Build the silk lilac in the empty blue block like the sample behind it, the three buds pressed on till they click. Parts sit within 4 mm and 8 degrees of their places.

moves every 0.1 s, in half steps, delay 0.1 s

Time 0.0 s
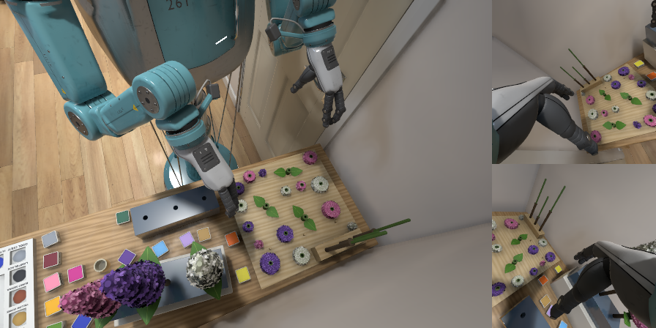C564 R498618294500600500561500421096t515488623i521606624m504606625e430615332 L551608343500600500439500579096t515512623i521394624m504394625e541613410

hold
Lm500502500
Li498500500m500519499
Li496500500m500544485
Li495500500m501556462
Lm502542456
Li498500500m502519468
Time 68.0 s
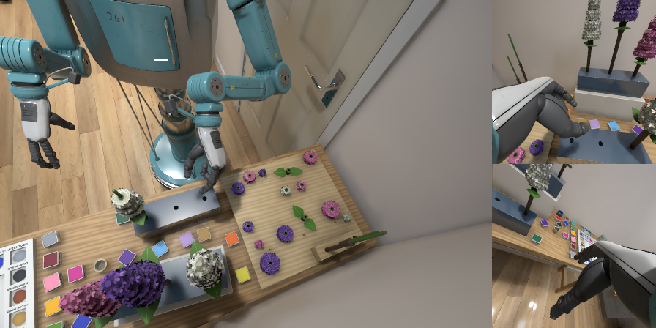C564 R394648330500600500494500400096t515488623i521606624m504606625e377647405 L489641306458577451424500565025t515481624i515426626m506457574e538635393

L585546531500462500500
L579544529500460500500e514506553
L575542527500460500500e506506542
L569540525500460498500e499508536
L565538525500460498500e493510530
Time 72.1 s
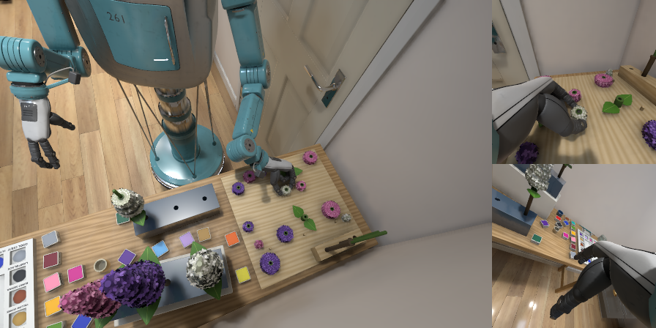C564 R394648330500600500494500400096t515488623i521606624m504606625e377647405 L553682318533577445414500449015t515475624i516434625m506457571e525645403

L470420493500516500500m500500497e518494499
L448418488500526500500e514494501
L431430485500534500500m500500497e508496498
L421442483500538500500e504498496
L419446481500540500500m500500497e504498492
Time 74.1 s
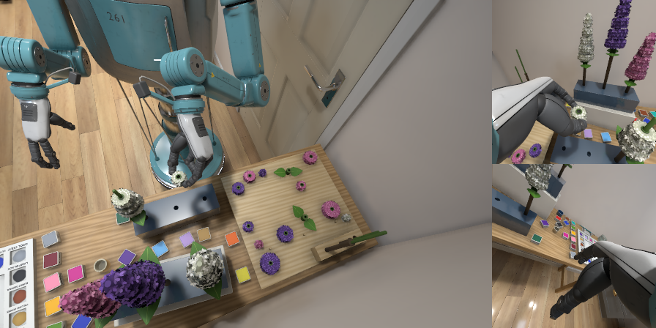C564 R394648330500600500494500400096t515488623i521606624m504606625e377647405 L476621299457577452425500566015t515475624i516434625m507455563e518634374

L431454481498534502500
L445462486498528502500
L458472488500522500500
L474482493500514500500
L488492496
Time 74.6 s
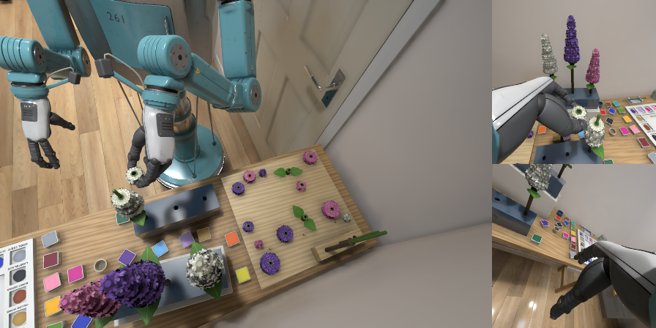C564 R394648330500600500494500400096t515488623i521606624m504606625e377647405 L459610295446577466447500585015t515475624i516434625m507455563e511627364

L498498500
hold
hold
hold
L488502492e498492494
L473502483e499484484
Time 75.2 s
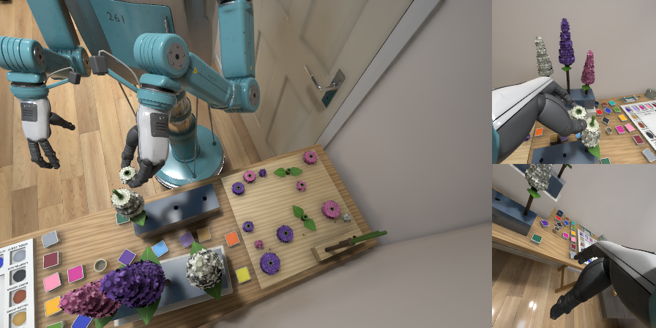C564 R394648330500600500494500400096t515488623i521606624m504606625e377647405 L458609295445577467449500586015t515475624i516434625m507455563e510626363

L463504477e497476478
L461510474e497476480
L475514483e498488490
L490518494e502502502
L498520500
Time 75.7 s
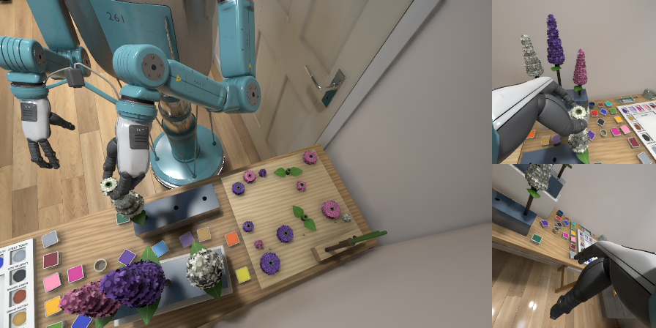C564 R394648330500600500494500400096t515488623i521606624m504606625e377647405 L450611289445577467449500586015t515475624i516434625m507455563e509622359

L500516500t502488497m500499500
L500510500
hold
hold
hold
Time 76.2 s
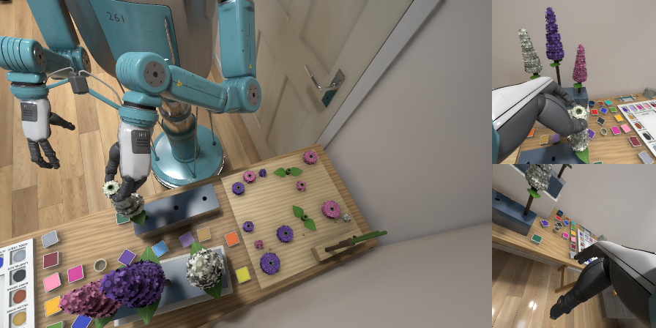C564 R394648330500600500494500400096t515488623i521606624m504606625e377647405 L450614289445577467449500586015t517475624i516434625m507455563e510623360

hold
L500516500
L500532500t500491498i500508498
L500538500t500497500i500503500
L500530500t500501500i500499500
L500518500t500501500i501499500
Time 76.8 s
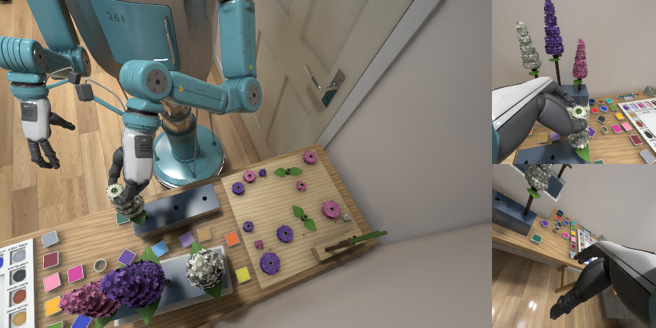C564 R394648330500600500494500400096t515488623i521606624m504606625e377647405 L450620289445577467449500586017t516476624i515433625m507455563e511626363

Lt500502500i501498500
Lt500502500i500498500
Lt500503500i500498500
Lt500502500i500497500m500501502
L510498506i500497500m500502506
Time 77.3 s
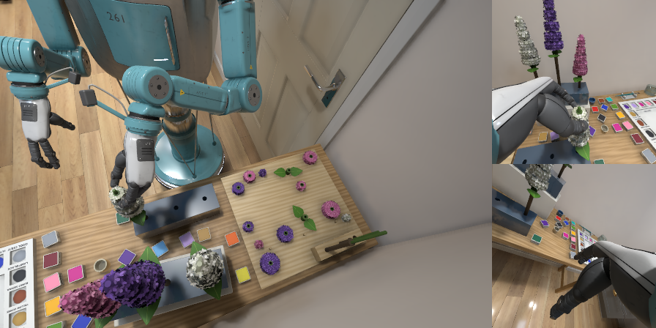C564 R394648330500600500494500400096t515488623i521606624m504606625e377647405 L450621289445577467449500586021t516478624i516431625m507455563e511627364

L525494515t499500500m500502507
L537492521m500501507
L539490522m500500506
L529492517
hold
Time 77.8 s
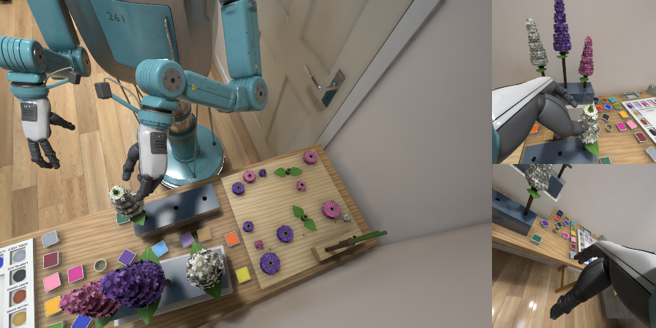C564 R394648330500600500494500400096t515488623i521606624m504606625e377647405 L456620293445577467449500586022t516479624i516428625m507457571e516628366

Lm500500501
L500500500
hold
B500501500
B502510499
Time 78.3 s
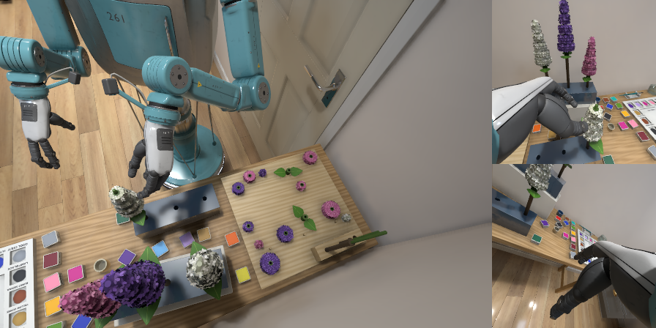C564 R394648330500600500494500400096t515488623i521606624m504606625e377647405 L458619294445577467449500586022t515479624i516428625m507457574e518628367

B505524498
B507536496
B508539496
B506531497
B503515498
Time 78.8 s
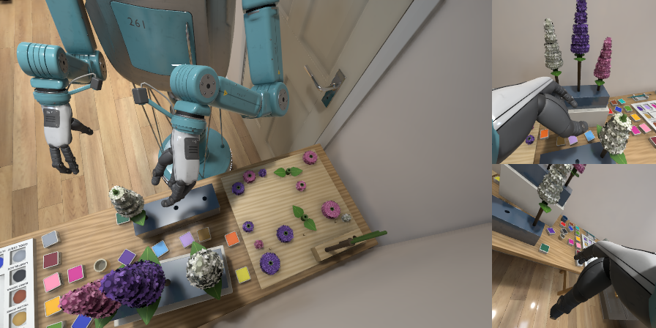C564 R410648326500600500493500400096t515488623i521606624m504606625e393647401 L474619289444577468450500587022t515479624i516428625m507457574e533628362

hold
L492498502
hold
hold
hold
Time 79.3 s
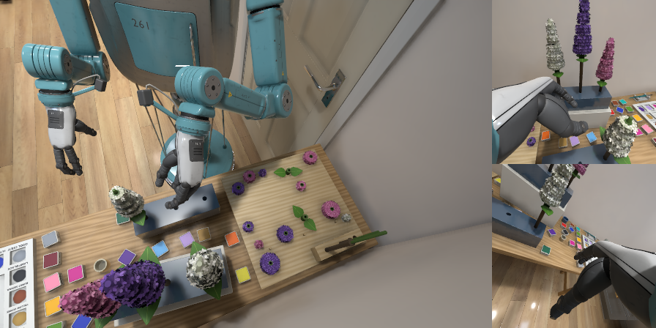C564 R409648326500600500492500400096t515488623i521606624m504606625e394647401 L473619289445577468450500587022t515479624i516428625m507457574e533628361

hold
L518508503500492500500t500498500i500502500
L542518506500482500500t500497500i500503500
L564526508502474500500t500493499i500507499m500500498
L576532511502470500500t499500500i500501500m500500501
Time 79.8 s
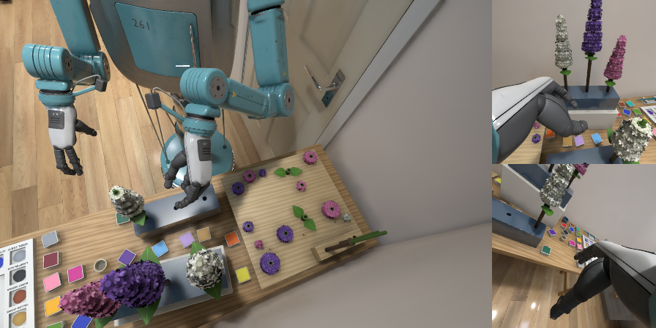C564 R410648326500600500492500400096t515488623i521606624m504606625e394647401 L481622290448577462441500581017t516476624i516431625m507457573e536630365

L582536513502466500500t500496499i500504499m499500500
L588538513502462498500t500501500i500498500m500500501e535514537
L590538511502462498500i499499500
L590538511502462498500
L588538511502462500500t500501501
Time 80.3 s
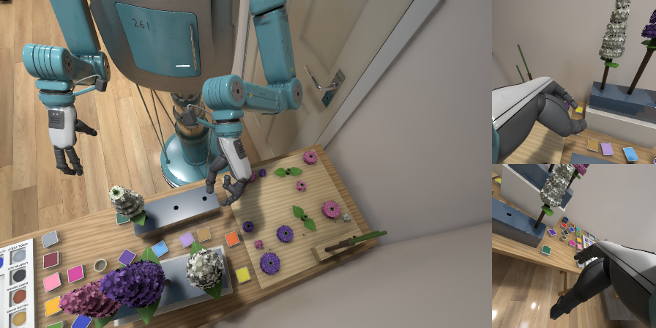C564 R410648326500600500492500400096t515488623i521606624m504606625e394647401 L504632293463578449418499557016t515475624i515431625m507457574e545635375

L588538511504462500500e525508533
L588538511504462498500e525504531
L588536511502462498500e519504529
L588538511502462498500e515506529
L588538511502462500500e513506527
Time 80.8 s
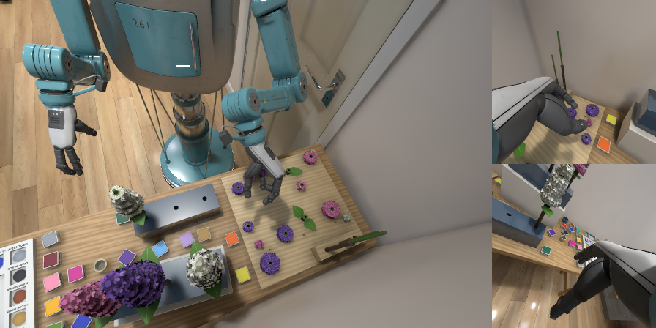C564 R410648326500600500492500400096t515488623i521606624m504606625e394647401 L528642297482579441404498526017t515476625i515431625m507457574e550636384

L588538509502462500500e511504522
L588538509502462498500e509502518
L588538509502462498500e507500514
L588538509502462498500e506500510
L588536509502462500500e504500506
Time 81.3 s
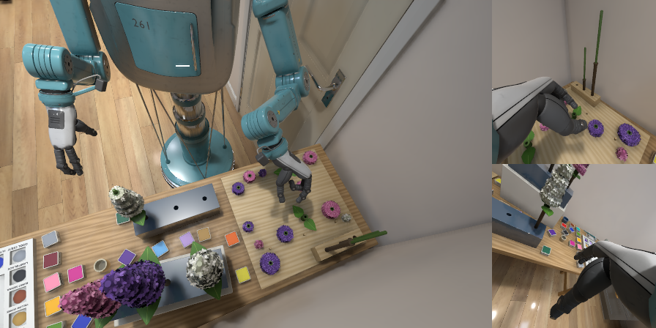C564 R410648326500600500492500400096t515488623i521606624m504606625e394647401 L549651299501580440400498496017t515476625i515431625m507457574e552637389

L588538509502462500500e502500502
L588538509502462498500e500500496
L588536509502462498500e498498492
L588536509502462500500e499496486
L586536509502462500500e499492480
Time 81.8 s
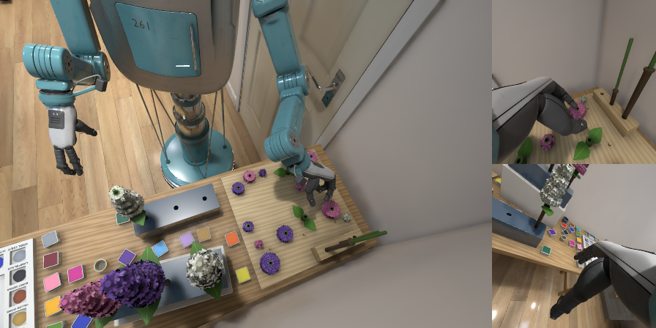C564 R410648326500600500492500400096t515488623i521606624m504606625e394647401 L573661302521581445407499462017t515476625i515431625m507457574e553637389

L582536507502464498500
L576532507502468498500
L564526506502474500500
L550520506502480500500
L526510503500488500500
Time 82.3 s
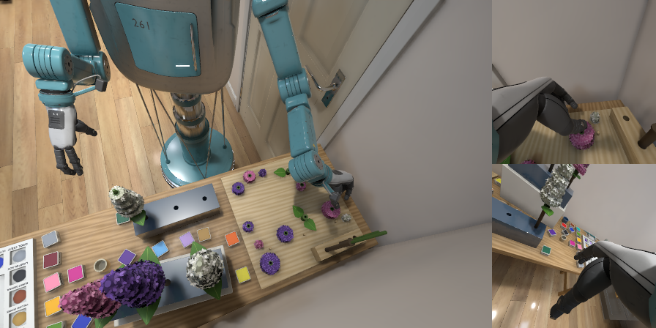C564 R410648326500600500492500400096t515488623i521606624m504606625e394647401 L593669305535582455422500438017t515476625i515431625m507457574e553634383

L508502500
L500500500
hold
hold
L509516486
L517534473
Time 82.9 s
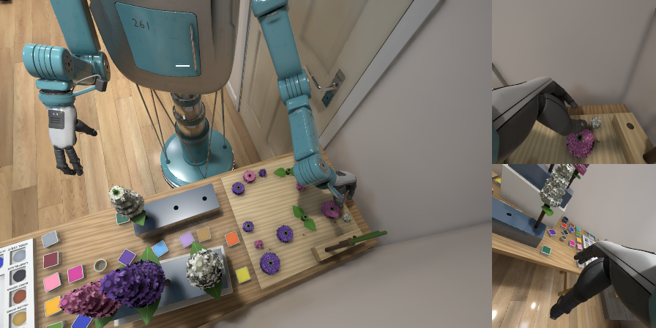C564 R410648326500600500492500400096t515488623i521606624m504606625e394647401 L596670305537582456424499435017t515476625i515431625m507457574e552634381

L523548463502500498500
L525552463
L517546475500500500500
L511534486t500496500i500502501
L504520494t500494500i500504501
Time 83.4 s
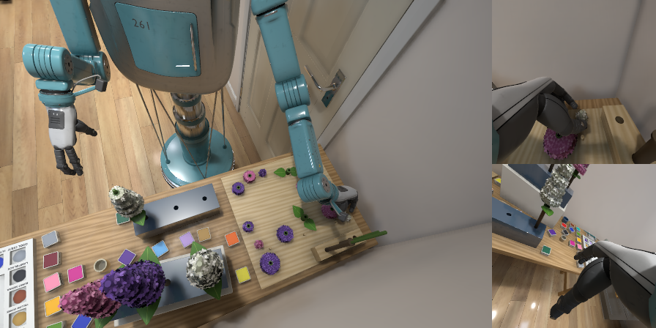C564 R410648326500600500492500400096t515488623i521606624m504606625e394647401 L601681297538582457424501435017t515476625i515431625m507457574e549630371

L500510498t500494500i500505500
Lt500494500i501508500
Lt500495500i501508500
Lt500495498i501507498
Lt501489496i502512495m500500497
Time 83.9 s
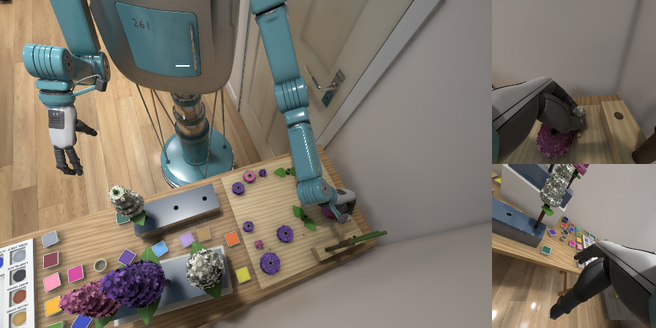C564 R410648326500600500492500400096t515488623i521606624m504606625e394647401 L602684297538582457424500435009t515470625i515435627m507457574e548629369

Lt501483494i502516493
Li502515495m500500497
Lm500500497
Lm500500497
Lm500500497
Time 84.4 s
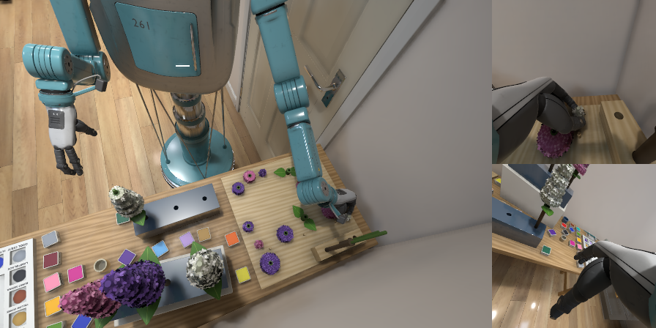C564 R410648326500600500492500400096t515488623i521606624m504606625e394647401 L602684297538582457424500435007t515469624i515437625m507457570e548629369

L500488500
L500468500t502484495m500500497
L490444500500504500500
L468428501500514500500e525512537
L446428502500524500500m500499497
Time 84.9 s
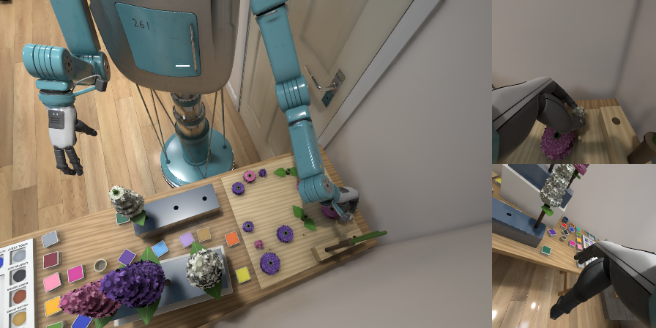C564 R410648326500600500492500400096t515488623i521606624m504606625e394647401 L601678296537582456423500436007t515469624i515437625m507457566e549630371

L424444501500534500500
L414456499500538500500
L410460499500538500500
L412460499500538500500e509510528
L412460499500538500500e511504522
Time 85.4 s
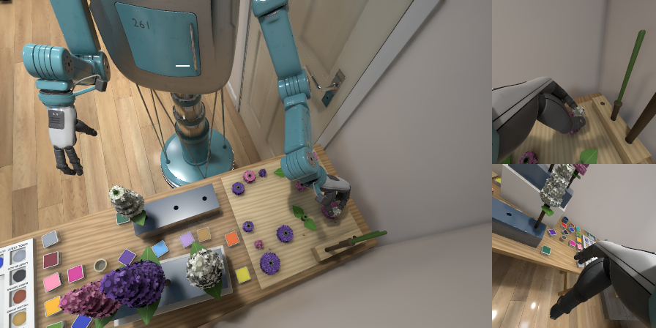C564 R410648326500600500492500400096t515488623i521606624m504606625e394647401 L581663296523582447408500460008t515469624i515437625m507456563e552634383

L412460499500540500500
L410460499500540500500
L412460499500538500500
L412460497500538500500e502498498
L412460497500540500500e502496492
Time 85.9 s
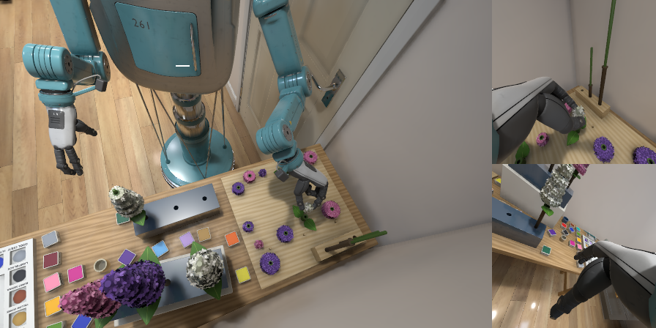C564 R410648326500600500492500400096t515488623i521606624m504606625e394647401 L557652295504582443400501494008t515469624i515437625m507456563e553636387

L412460497500540500500e500496488
L412460497500538502500e495496484
L412460497500538502500e491494480
L412460497500540500500e489494476
L412460497500540500500e487494471
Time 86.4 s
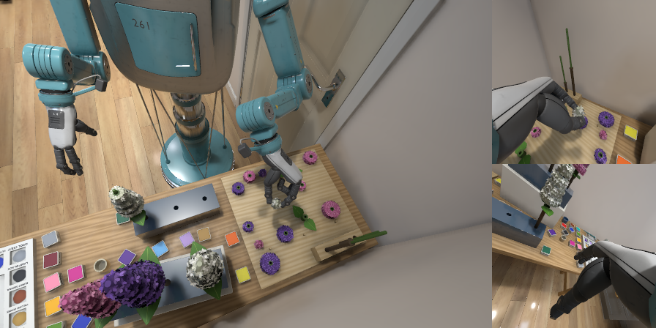C564 R410648326500600500492500400096t515488623i521606624m504606625e394647401 L533642294484582445404501529008t515469624i515437625m507456563e553634383

L410460497500538500500e483492467
L410460497500538502500
L410460497500540502500
L412460497500540500500
L412458495500538500500
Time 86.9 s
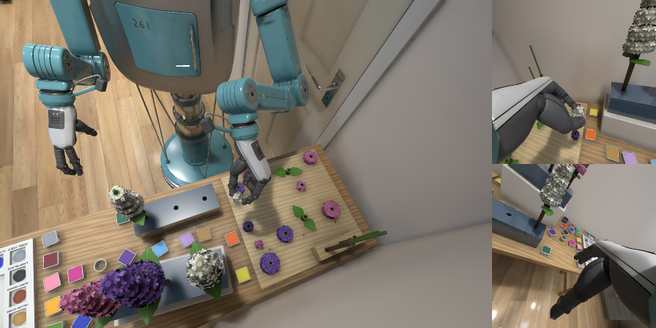C564 R410648326500600500492500400096t515488623i521606624m504606625e394647401 L506630293464582455422501563008t515469624i515437625m507456563e546632373

L410460495500538500500
L410460495500540500500e470478457
L410460497500540502500e470476457
L412458495500538502500
L410460495500538500500
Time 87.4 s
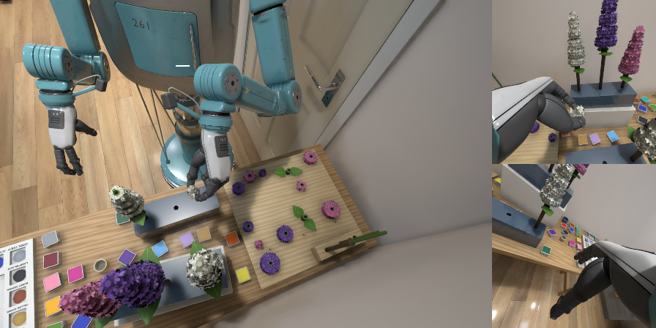C564 R410648326500600500492500400096t515488623i521606624m504606625e394647401 L485621292452582468446501584008t515469624i515437625m507456563e540628363

L414462495500536500500
L424466497500534500500
L436470498500528502500
L448476496500522502500
L464484497500516500500
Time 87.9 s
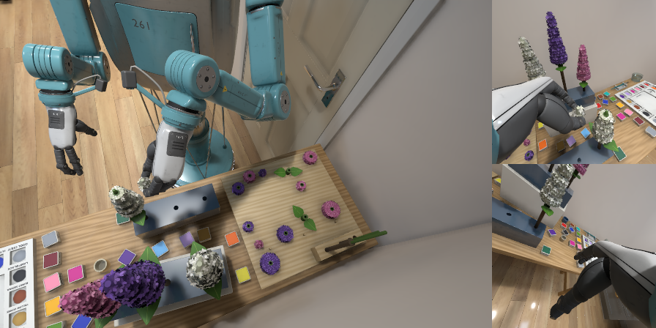C564 R410648326500600500492500400096t515488623i521606624m504606625e394647401 L463611292445582485474501597008t515469624i515437625m507456563e529621354

L482492499
hold
hold
hold
hold
L480500495e490494494
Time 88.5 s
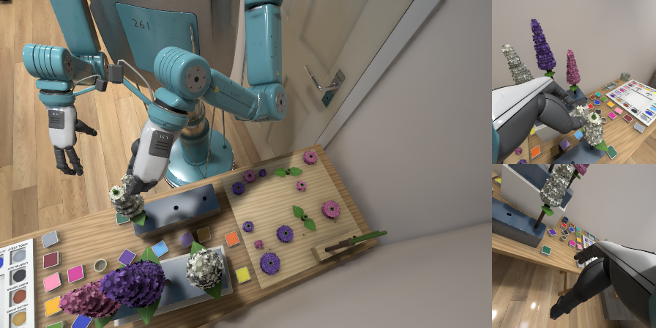C564 R410648326500600500492500400096t515488623i521606624m504606625e394647401 L458609291444582489481501598008t515469624i515437625m507456563e526619352

L460502492e484484487
L454510492t503484495m500499500e489480486
L462516493e498484488
L480520495500500502500e502494496
L494520498
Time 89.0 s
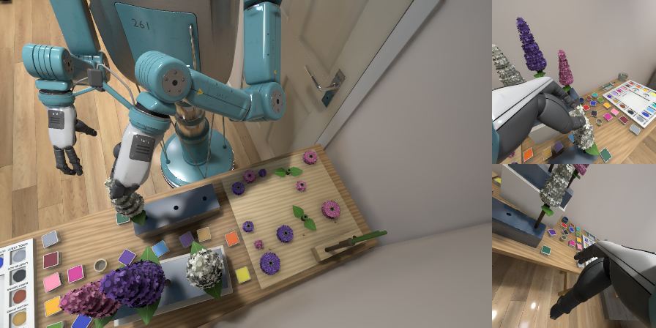C564 R409648326500600500492500400096t515488623i521606624m504606625e394647401 L450611290444582489481501598008t516469624i515437625m507455563e524616349

L500514500
hold
hold
hold
L500504502
L500510502
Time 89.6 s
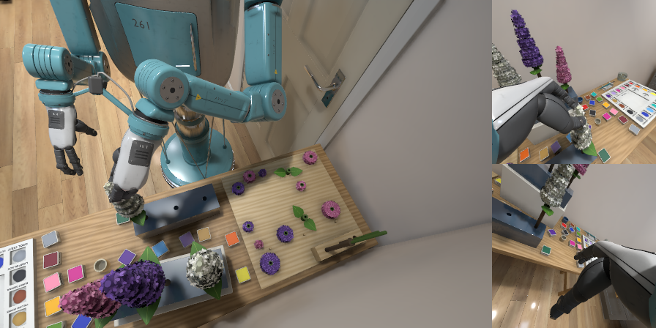C564 R410648326500600500492500400096t515488623i521606624m504606625e394647401 L450614289444582489481501598008t516469624i515437625m507455563e525617350

L500514500
L500512498
L500512500
L500514500
L500514500
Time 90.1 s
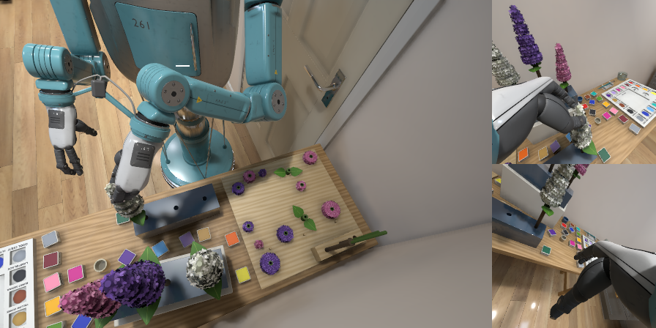C564 R410648326500600500492500400096t515488623i521606624m504606625e394647401 L449616289443582488481501598008t518469624i515437625m507455563e525618351

L500512500502500498500t499484495
hold
hold
L500514498t498482494i503518494
L500518498t498481494i503519494
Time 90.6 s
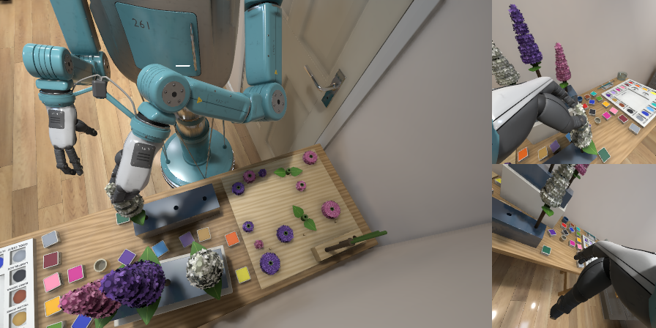C564 R410648326500600500492500400096t515488623i521606624m504606625e394647401 L449616290443582488482501598008t518469624i515437625m507455563e525618351

L500518500
hold
Lt497482494i503519493
hold
hold
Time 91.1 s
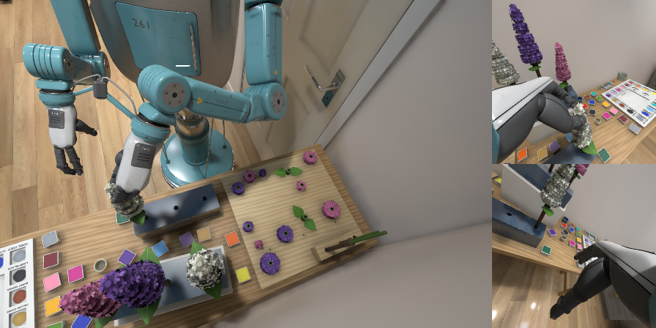C564 R410648326500600500492500400096t515488623i521606624m504606625e394647401 L449616289443581488482502598007t518468624i515437625m507455563e525619351

L500510498
L500504498t497486496i502514496
L500500500t500495499i501505499
L500496500t501500500i500499500
L500496500t501501500i500499500
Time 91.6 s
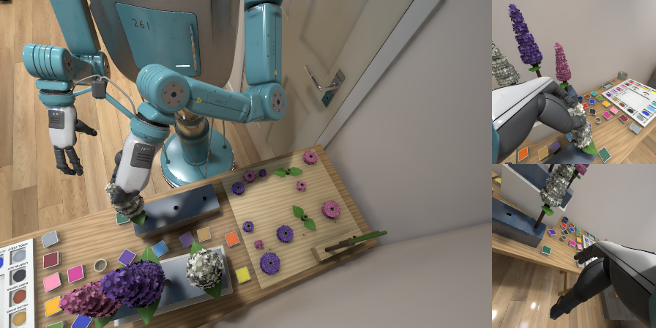C564 R410648326500600500492500400096t515488623i521606624m504606625e394647401 L450616289444582489481501598009t517469624i515436625m507455563e525618351

Lt501502500i500499500
Lt500502500i500499500
Lt500503500i500497500
hold
Lt499502500m500501503
Lt499502500i500499500m500502506
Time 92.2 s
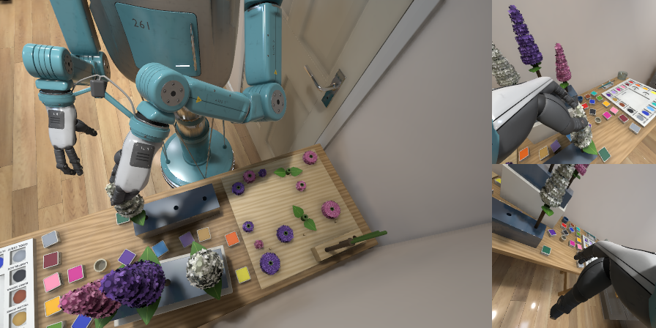C564 R410648326500600500492500400096t515488623i521606624m504606625e394647401 L450616289444582489481501598015t518474624i515432626m507455564e525618350

L510498502t498502500i500499500m499502507
L532494507m499501507
L562498508500494500500t498497499i500504499m499500506
L588508505500484500500t499490498i501510498m500499502
L598520504500472500500t499498500i500503500m500499502e565518533
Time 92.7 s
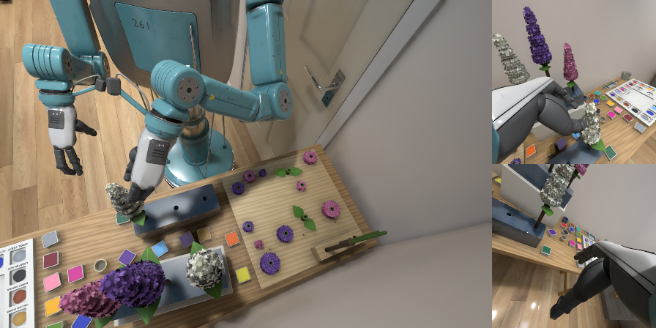C564 R410648326500600500492500400096t515488623i521606624m504606625e394647401 L458615291444582487478501598014t515474624i515433625m506457573e529619352

L596530500498464502500t501493499i501507499m500500499e559522536
L592536498498462502500t500503501i499497501m500500502e548524540
L590540496498462500500m500500501e540524540
L588538495498460500500e536520539
L588540495500460500500e532518539
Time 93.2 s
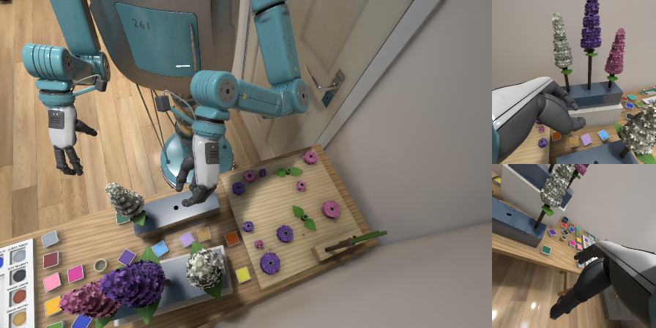C564 R410648326500600500492500400096t515488623i521606624m504606625e394647401 L483623290450581468449502586010t515471624i515435625m506457574e544625362

L588540495498460500500e530516539
L588540495498460502500e529514537
L588540495498460502500
L586538495498460500500
L586538495498460500500
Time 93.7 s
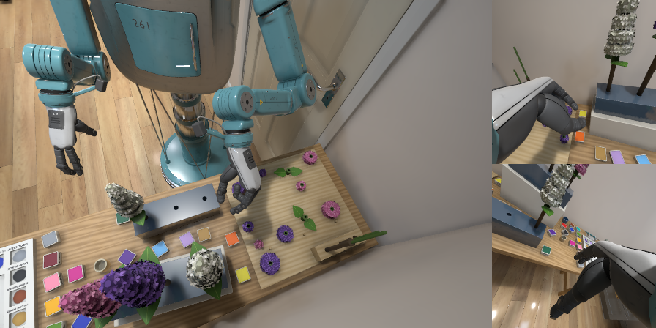C564 R410648326500600500492500400096t515488623i521606624m504606625e394647401 L507634288464580451422502562011t515472624i515435626m506457574e552629372

L586538495498460500500
L588540493500460500500e513504523
L588540493500460500500e511502516
L588538493498460502500e507504514
L586540495498460502500e502506512
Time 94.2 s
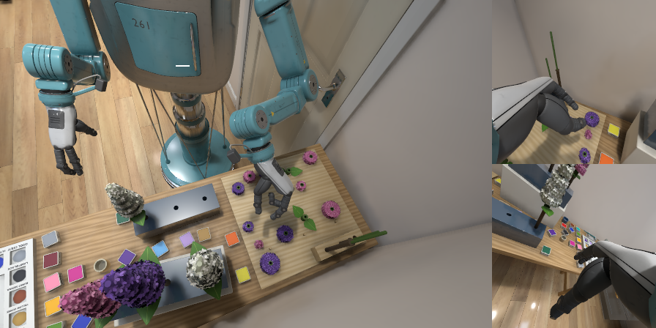C564 R410648326500600500492500400096t515488623i521606624m504606625e394647401 L533645287485579440404502527011t515472624i515435626m506457574e555631380

L586538493498460500500e498504506
L586538493498460500500e496504502
L584538493498460500500e492504496
L584538493498460500500e490502492
L584538491498462500500e488498488
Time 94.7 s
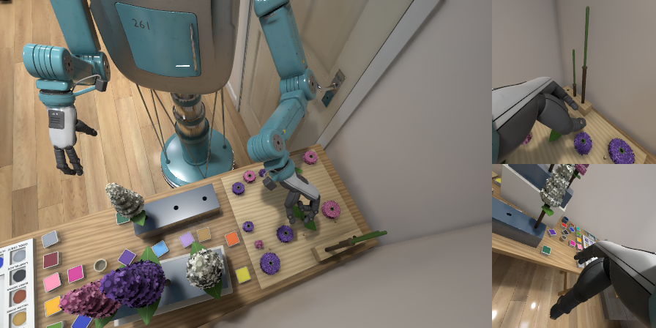C564 R410648326500600500492500400096t515488623i521606624m504606625e394647401 L555654285505577437400501494011t515472624i515435626m506457574e555632381

L582536493498464502500e489496484
L570530495498468502500e489496480
L556524494498474500500e491496480
L536516497500482500500
L516506499
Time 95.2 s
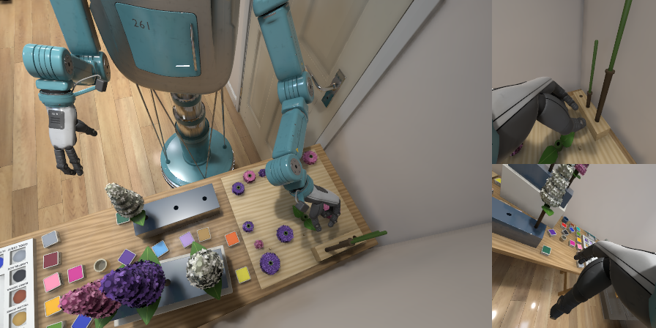C564 R410648326500600500492500400096t515488623i521606624m504606625e394647401 L574662284522577440406500466011t515472624i515435626m506457574e552631376

hold
hold
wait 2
L505510484
L507520466
L512526452
